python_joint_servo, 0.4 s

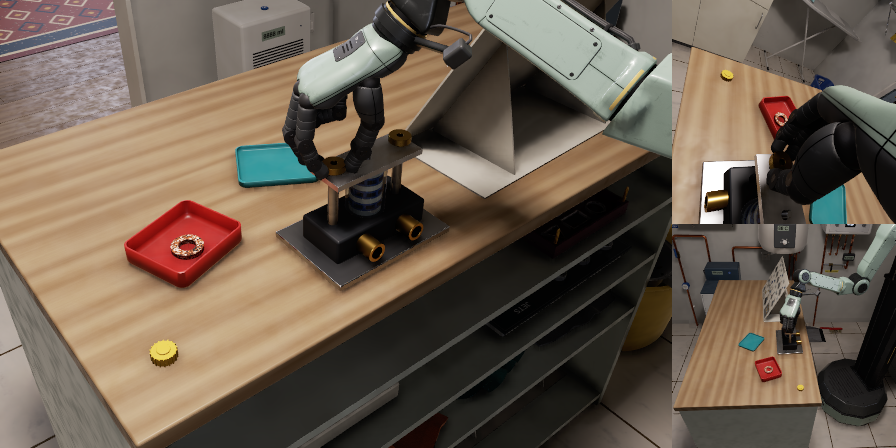R joints 2 15 95 25 -82 -41, 630 83 146, 0 1 -100, 74 67 0, 19, tips 20 37 148, 31 74 149, 8 77 150, -13 49 71. Torso joints 834. Camera 208 685 628, 45 -64 -62, -81 -58 2
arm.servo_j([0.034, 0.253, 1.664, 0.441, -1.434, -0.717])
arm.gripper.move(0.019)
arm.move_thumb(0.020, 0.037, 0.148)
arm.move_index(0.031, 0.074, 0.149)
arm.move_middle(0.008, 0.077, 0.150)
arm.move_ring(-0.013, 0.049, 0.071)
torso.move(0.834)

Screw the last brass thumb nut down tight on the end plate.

arm.servo_j([-0.088, 0.164, 1.785, 0.069, -1.301, -0.107])
arm.gripper.move(0.005)
arm.move_thumb(0.021, 0.057, 0.142)
arm.move_index(0.030, 0.066, 0.146)
arm.move_middle(0.008, 0.065, 0.146)
arm.move_ring(-0.013, 0.050, 0.069)
